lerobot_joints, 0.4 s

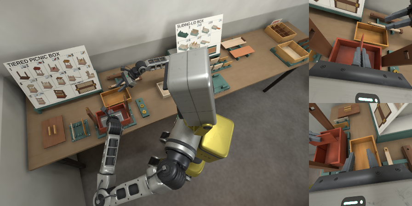R joints 60 54 -67 103 -101 40 -8, 535 -129 136, 49 61 -62, 78 -62 0, 36. L joints 53 42 -64 120 -139 57 33, 482 44 140, 59 -51 -63, -65 -76 0, 3. Torso joints 417. Base. Camera 122 300 958, 16 -46 -87, -90 -43 6
{"right_j1.pos": 60.0, "right_j2.pos": 53.6, "right_j3.pos": -67.3, "right_j4.pos": 103.5, "right_j5.pos": -100.9, "right_j6.pos": 40.4, "right_j7.pos": -8.3, "right_grip.pos": 32, "left_j1.pos": 53.2, "left_j2.pos": 42.2, "left_j3.pos": -64.2, "left_j4.pos": 120.1, "left_j5.pos": -139.5, "left_j6.pos": 57.5, "left_j7.pos": 33.3, "left_grip.pos": 3, "t1.pos": 417.2, "forward.pos": 0.0, "left.pos": 0.0, "turn_left.pos": 0.0}

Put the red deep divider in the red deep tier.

{"right_j1.pos": 59.9, "right_j2.pos": 53.6, "right_j3.pos": -67.2, "right_j4.pos": 103.4, "right_j5.pos": -100.8, "right_j6.pos": 40.4, "right_j7.pos": -8.4, "right_grip.pos": 32, "left_j1.pos": 47.9, "left_j2.pos": 44.2, "left_j3.pos": -63.4, "left_j4.pos": 121.4, "left_j5.pos": -146.7, "left_j6.pos": 50.8, "left_j7.pos": 34.9, "left_grip.pos": 0, "t1.pos": 417.2, "forward.pos": 0.0, "left.pos": -0.1, "turn_left.pos": 0.0}
